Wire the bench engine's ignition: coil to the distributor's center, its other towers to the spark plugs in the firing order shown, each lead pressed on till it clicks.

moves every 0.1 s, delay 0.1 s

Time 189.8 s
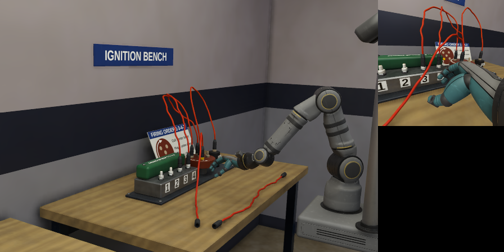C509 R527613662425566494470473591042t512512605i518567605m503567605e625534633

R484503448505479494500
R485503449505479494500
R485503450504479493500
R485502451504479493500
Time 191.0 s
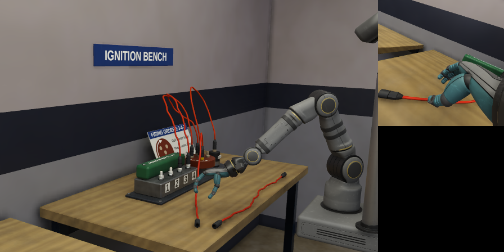C509 R515617608463586465410476537042t512512605i518567605m503567605e618537626

R490507460507481491500
R491512464507483492500
R493516471506486493500
R496514482504491495500
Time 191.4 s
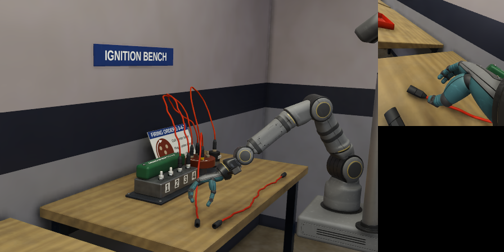C509 R512620593480592467402484514042t512512605i518567605m503567605e612541623

hold
hold
hold
R500499501500500500500
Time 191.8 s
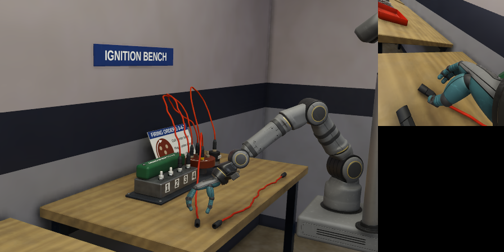C509 R511624589487594470401488506042t512512605i518567605m503567605e609544622

hold
R499508499t500505500i499495500m500495500
R497523497
R496530496500501500500t500505500i500495500m500495500
R497525497t500504500i500496500m500495500
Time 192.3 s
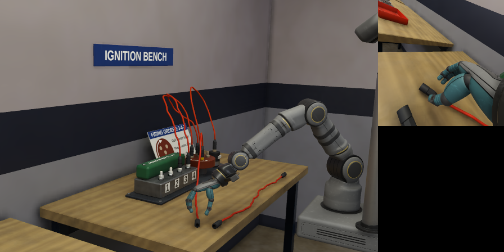C509 R511627588487594470401488505036t513515605i518564605m503563605e607545621

R499513498t500504500i500496500m500495500
Rt500504500i500496500m500495500
Rt500505500i500496500m500495500
Rt500505500i500496500m500495500
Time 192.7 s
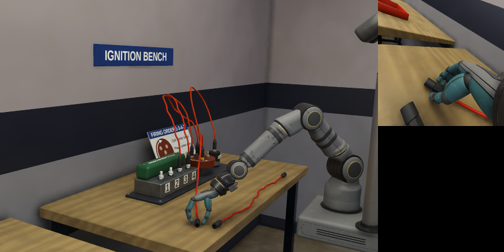C509 R510633587487594470401488506026t513519605i518559605m503557605e604548620

Rt500505500i500496501m500495500
Rt500505500i500496501m500495500
R500500501t500505500i500495500m500495500
Rt499500500i500493500m500500499
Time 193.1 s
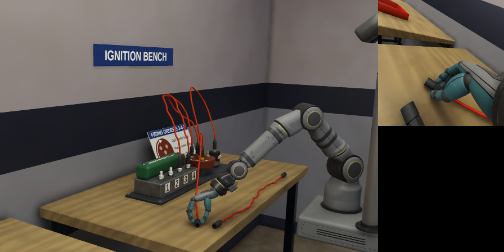C509 R510633587487594470401488506016t513524605i518554606m503552606e604548620

Rt499502499i500496499m500498499
Rt500510497i500494498m500496498
Rt501518494i499491496m500493498
Rt502524492i499487495m500492497
